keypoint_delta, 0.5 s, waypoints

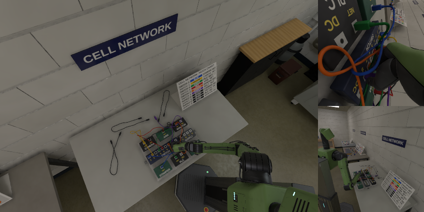R 136 1208 238, -36 70 62, -87 -2 -49, 0, tips 12 39 123, 15 62 125, 7 45 62, -10 43 56. Base. Camera 2116, 2 91 42, 100 -2 0

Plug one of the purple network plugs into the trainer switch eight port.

R497498499504502500504503501t507530484i506468485m500500500r500500500 B500500500
